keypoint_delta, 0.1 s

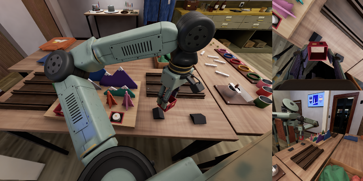R 130 318 250, 1 100 0, 83 -1 55, 55. Base. Camera 1308, 0 73 68, 100 0 0

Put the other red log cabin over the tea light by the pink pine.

R443501500502499515495501482 B500500500
